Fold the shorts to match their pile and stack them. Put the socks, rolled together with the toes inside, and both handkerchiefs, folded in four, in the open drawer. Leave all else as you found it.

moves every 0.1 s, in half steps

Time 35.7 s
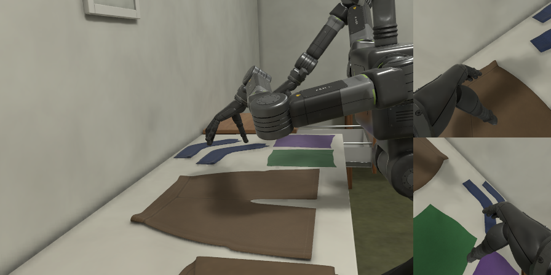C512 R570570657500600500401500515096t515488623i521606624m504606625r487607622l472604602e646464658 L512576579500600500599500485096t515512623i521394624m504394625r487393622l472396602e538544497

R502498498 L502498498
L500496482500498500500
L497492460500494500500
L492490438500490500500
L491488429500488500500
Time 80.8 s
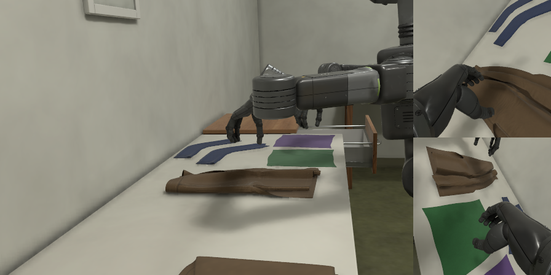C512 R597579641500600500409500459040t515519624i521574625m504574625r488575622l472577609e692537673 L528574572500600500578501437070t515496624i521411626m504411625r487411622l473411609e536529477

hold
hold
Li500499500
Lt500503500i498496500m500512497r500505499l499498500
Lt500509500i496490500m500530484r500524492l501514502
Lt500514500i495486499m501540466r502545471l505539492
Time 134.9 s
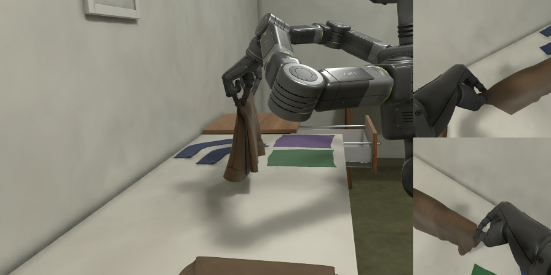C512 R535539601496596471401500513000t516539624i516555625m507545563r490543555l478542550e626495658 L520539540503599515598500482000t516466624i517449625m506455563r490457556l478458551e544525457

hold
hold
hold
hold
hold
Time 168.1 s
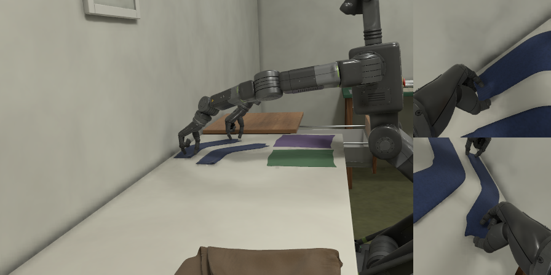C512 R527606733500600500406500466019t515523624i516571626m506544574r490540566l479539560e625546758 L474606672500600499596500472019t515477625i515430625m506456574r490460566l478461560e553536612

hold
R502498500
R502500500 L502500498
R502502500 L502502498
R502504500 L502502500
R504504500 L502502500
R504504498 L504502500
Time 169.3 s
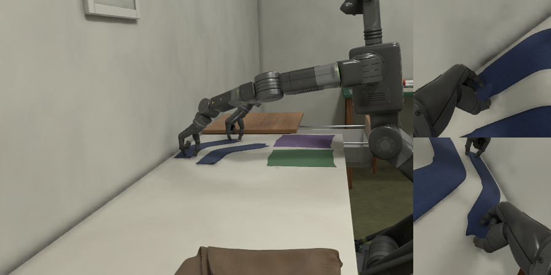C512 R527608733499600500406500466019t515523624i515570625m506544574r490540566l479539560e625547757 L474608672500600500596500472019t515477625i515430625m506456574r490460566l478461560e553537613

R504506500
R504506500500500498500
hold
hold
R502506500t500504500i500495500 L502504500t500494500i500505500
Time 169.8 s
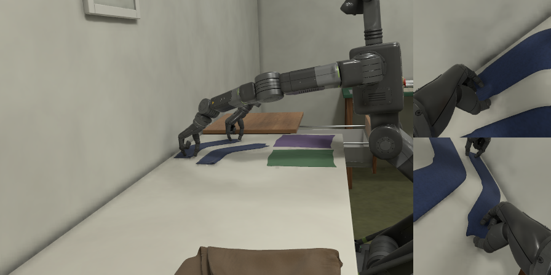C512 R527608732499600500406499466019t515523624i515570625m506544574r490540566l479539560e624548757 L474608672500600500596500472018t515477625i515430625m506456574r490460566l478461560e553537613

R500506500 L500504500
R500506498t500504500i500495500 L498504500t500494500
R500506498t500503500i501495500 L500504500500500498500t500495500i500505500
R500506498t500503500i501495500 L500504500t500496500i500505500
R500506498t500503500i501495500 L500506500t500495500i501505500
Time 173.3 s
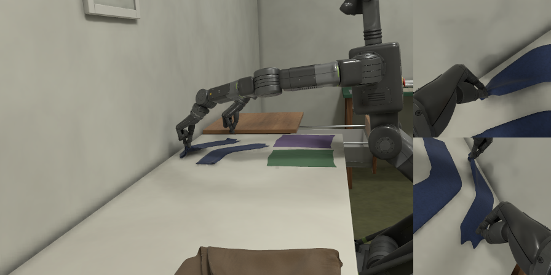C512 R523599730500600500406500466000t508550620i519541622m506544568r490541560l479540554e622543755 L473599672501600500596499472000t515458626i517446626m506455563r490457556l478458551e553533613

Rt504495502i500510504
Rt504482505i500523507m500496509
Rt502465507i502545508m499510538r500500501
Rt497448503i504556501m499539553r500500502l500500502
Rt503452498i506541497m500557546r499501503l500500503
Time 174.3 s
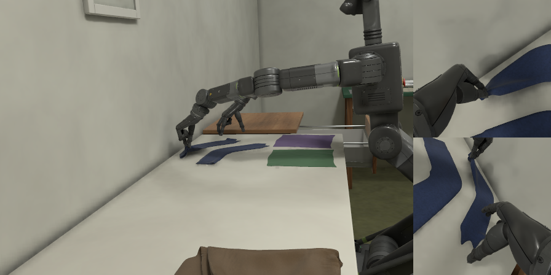C512 R523599730500600500406500466096t514487623i525606624m506606625r490541565l478539559e622543755 L473599672501600500596499472000t515458626i517446626m506455563r490457556l478458551e553533613

Rt500506502i500491502m500491500r500499501
Rt501512502i499484501m500488500
Rt501517502i499485501m500488500
Ri499489500m500489500
Rt500509499i500489500m500488500
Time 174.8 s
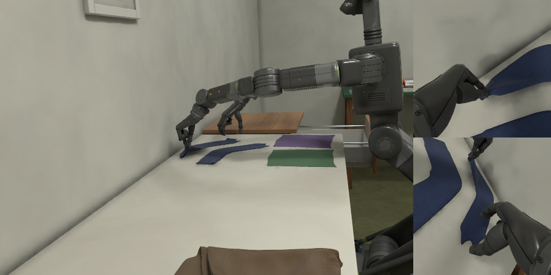C512 R523599730500600500406500466070t515504625i524588625m506590625r490540566l478539559e622543755 L473599672501600500596499472000t515458626i517446626m506455563r490457556l478458551e553533613

Rt500509499i500488500m500488500
Rt500511500i500489500m500488500
Rt500512500i500495500m500488500
Rt500511500i500495500m500495500
Rt500499500i500499500
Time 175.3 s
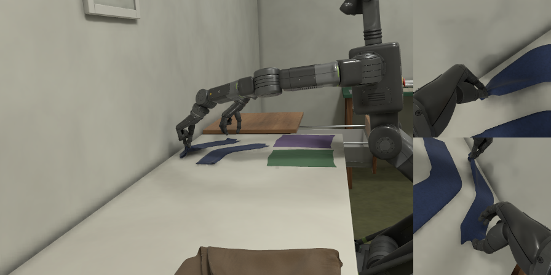C512 R523599730500600500406500466041t515519624i524575626m506574625r490540566l478539559e622543755 L473599672501600500596499472000t515458626i517446626m506455563r490457556l478458551e553533613

Rt500506499i500493499m500496499
Rt500501500i500498500m500497500
Rt500506499i500497499m500497499
Rt501517497i499492499m500492498r500501498l501501498
Rt500502500i500499500m500499500r500501500l501500500
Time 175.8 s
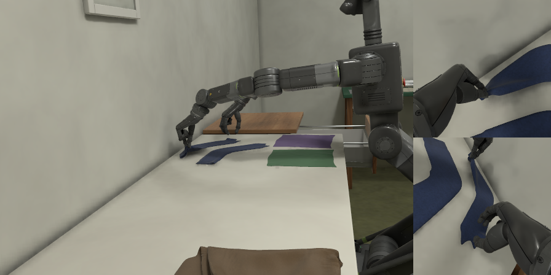C512 R523599730500600500406500466031t515524623i524570625m506570624r490540565l478539559e622543755 L473599672501600500596499472000t515458626i517446626m506455563r490457556l478458551e553533613

Rt500497501i500502501m500502501r500500501
R502500500
hold
R504500500
hold
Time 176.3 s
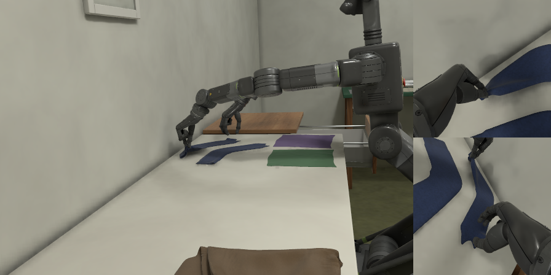C512 R523600730500600500406500466035t515522624i524572626m506572625r490540566l479539559e622544755 L473599672501600500596499472000t515458626i517446626m506455563r490457556l478458551e553533613

hold
R502500500
hold
R502500500
R502500502
hold
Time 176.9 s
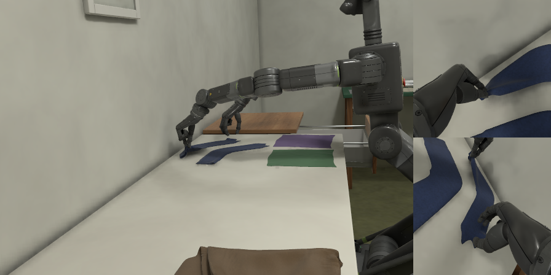C512 R523600730500600500406500466035t515522624i524572626m506572625r490540566l479539559e622544755 L473599672501600500596499472000t515458626i517446626m506455563r490457556l478458551e553533613

hold
R502498500
hold
R502500500
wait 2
R504498500
hold
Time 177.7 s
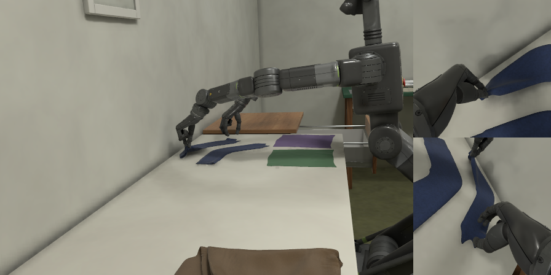C512 R523601730500600500406500466035t515522624i524572626m506572625r490540566l479539559e622544755 L473599672501600500596499472000t515458626i517446626m506455563r490457556l478458551e553533613

hold
hold
R502504500
R502512500
R502516500
R502514500
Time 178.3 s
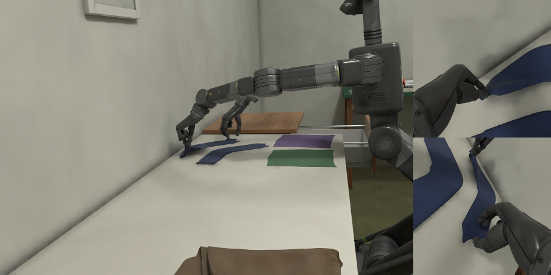C512 R523603730500600500406500466035t515522624i524572626m506572625r490540566l479539559e622546755 L473599672501600500596499472000t515458626i517446626m506455563r490457556l478458551e553533613

R502514500
R500514500
hold
R502500500
hold
hold
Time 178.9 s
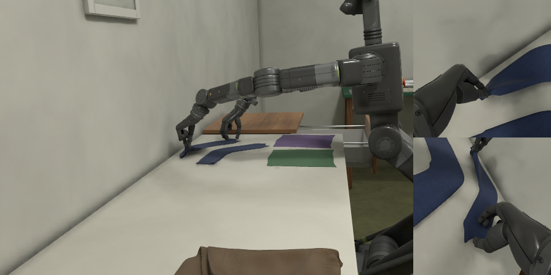C512 R523606731500600500406500466035t515522624i524572626m506572625r490540566l479539559e621547754 L473599672501600500596499472000t515458626i517446626m506455563r490457556l478458551e553533613

hold
R502502498
R502504498
R502504500
R504504500
R504504500
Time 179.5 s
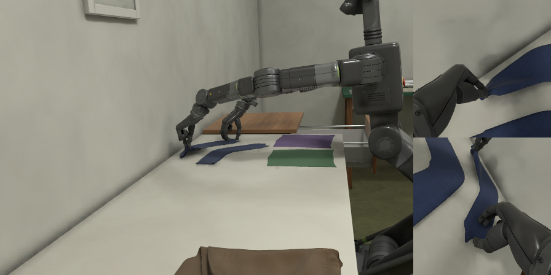C512 R523608731500600500406500466035t515522624i524572626m506572625r490540566l479539559e621548754 L473599672501600500596499472000t515458626i517446626m506455563r490457556l478458551e553533613

R502504500
R502504500
hold
R504506500
hold
Ri500501500
hold
Ri501502500m500501501
hold
R502504500t500505500i500496500m500496500
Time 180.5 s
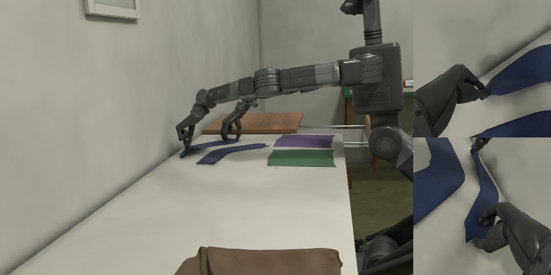C512 R523608730499600500406499466035t515521624i524571625m506572625r490540566l479539559e622549754 L473599672501600500596499472000t515458626i517446626m506455563r490457556l478458551e553533613

R500504498
R498504498t500505500m500495500
R500504498t500505500i500496500m500496500
R500504498t500504500i500496501m500496501
R500504498t500504500m500496501
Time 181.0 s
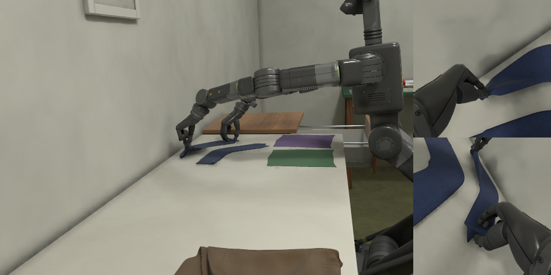C512 R522608730499600500406499466022t515529624i523566625m506565625r490540566l479539559e620549752 L473599672501600500596499472000t515458626i517446626m506455563r490457556l478458551e553533613

R500506498t500504500i500496500m500496500
R500506498t500504500i500494500m500495500
R498506498t499505500m500495500
R498504498t499505500i500495500m500496500
R500506498t500505500i500495500m500495500
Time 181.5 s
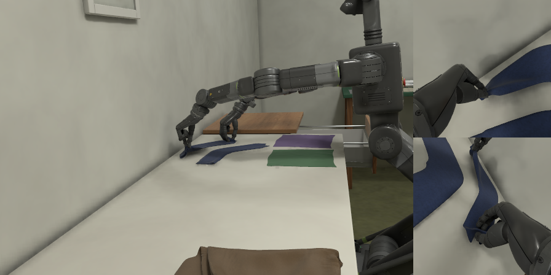C512 R520608729499600500406499466008t515535625i523558625m506558625r490540566l479539559e619549750 L473599672501600500596499472000t515458626i517446626m506455563r490457556l478458551e553533613

R500506500t500505500i500495500m500496500
R502504500t500505500i500495500m500496500
Rt500506500i500495500m500495500
Rt500507499i500495499
R504506500t500509499i500494499m500495500
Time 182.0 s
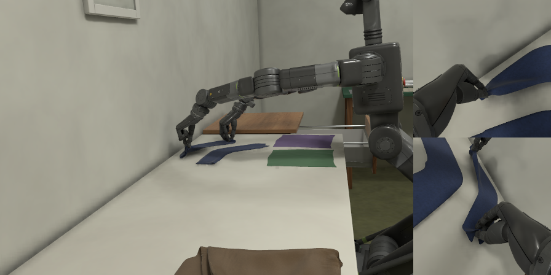C512 R520608729500600500406499466000t515538626i524552626m506553626r490540566l479539559e618549750 L473599672501600500596499472000t515458626i517446626m506455563r490457556l478458551e553533613

Rt500505498i500497499m500499499
Rt501519493i498492497m499493496r500500499l500500499
Rt503532486i495486494m499486493r500500497l500500498
Rt505540479i494482491m498482490l501500497
Rr500500497
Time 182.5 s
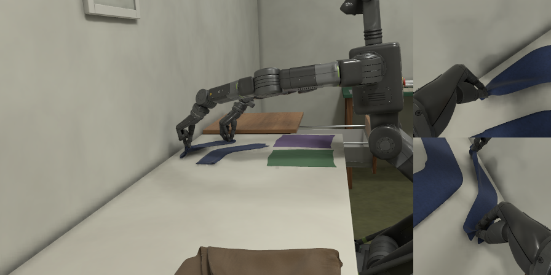C512 R519608729500600500406500466000t514539625i523550625m508552625r490540563l479539557e618549750 L473599672501600500596499472000t515458626i517446626m506455563r490457556l478458551e553533613

Ri496481491r500500497l501501497
hold
Rr500500497l500500498
R504504501r500501497l500500498
R502494500500500500500l500500498
R502488498r500501497l500501498
R501482496r500501498
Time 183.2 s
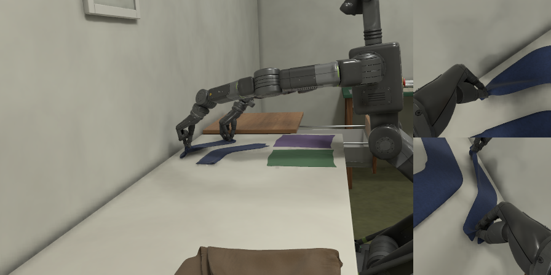C512 R519607729500600500406500466000t514539625i523550625m507552625r490541558l479540553e618548750 L473599672501600500596499472000t515458626i517445626m506455563r490457556l478458551e553533613

R501476496l500501499
R501472496r500501499l500501499
R500470496r500501499
R500472496l500501499
R500472496r499501499
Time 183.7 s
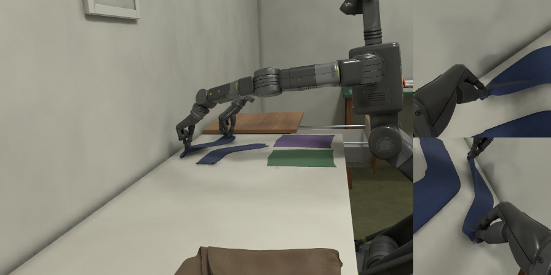C512 R519601728500600500406500466000t514539625i523550625m507552625r490542556l478541551e618545751 L473599672500600500596499472000t515458626i517445626m506455563r490457556l478458551e553533613

R500478496
R502486498
Rr500501500
hold
hold
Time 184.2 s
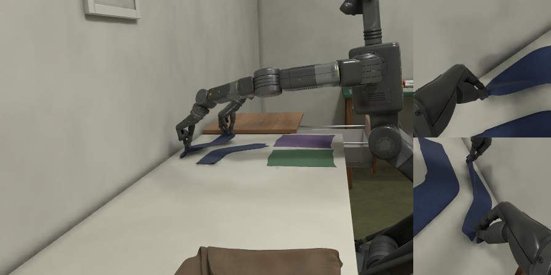C512 R519599727500600500406500466000t514539625i523550625m507552625r490543556l478542551e618544751 L473599672501600500596499472000t515458626i517445626m506455563r490457556l478458551e553533613

R509494493 L509494493
R516492486 L514490486500502502500
R522490481500502498500 L516488480
R526488479 L520488479
R527488476 L519488477
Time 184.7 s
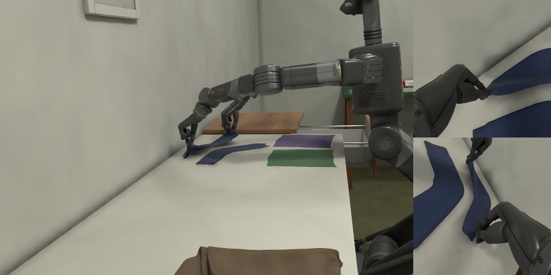C512 R522597724501600500406501467000t514539625i523550625m507552625r490543556l478542551e620543754 L475597669500600500596500471000t515458626i517445626m506455563r490457556l478458551e552530605

R527492476e512492515 L521490477502502500500
R529494474500502500500 L523492475
R531494474 L523494473500502500500
R533496470 L523496473
R535498470498502500500 L525500471500502498500
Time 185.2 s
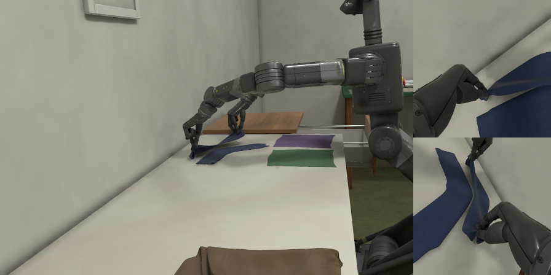C512 R531596716500600500405500468000t514539625i523550625m507552625r490543556l478542551e624542758 L481596662499600500595501470000t515458626i517445626m506455563r490457556l478458551e552527594

R535500470 L527500471500504498500
R535502470500502500500 L527500471
R537504469 L527502471500502500500e506490465
R537504469500502498500 L527502471
R535504472 L525502473500502500500
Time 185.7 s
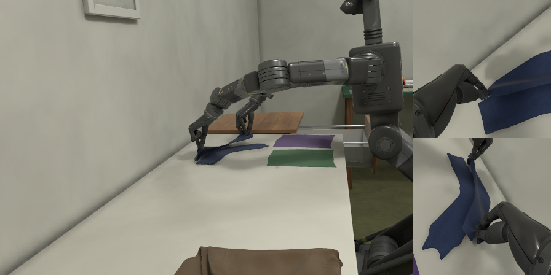C512 R540597708501600500405501470000t514539625i523550625m507552625r490543556l478542551e627543761 L488597654500600500595500468000t515458626i517445626m506455563r490457556l478458551e553525583

R533506472500502500500e505500505 L525506473
R531508474500502500500 L523508475500502500500
R527508474500502500500 L521510477
R525514477 L520514479500502500500
R524518481500502500500 L518518480
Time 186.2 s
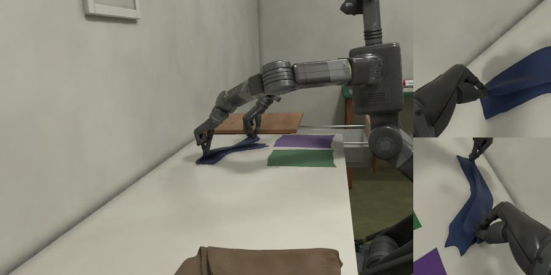C512 R547600701501600500404501471000t514539625i523550625m507552625r490543556l478542551e628544762 L493600648500600501594500466000t515458626i517445626m506455563r490457556l478458551e555526575

R522520483 L516520482500502500500
R522520483500502500500 L516520484500502500500
R520520483 L514518486
R515516488 L513516488500502500500
R509510493
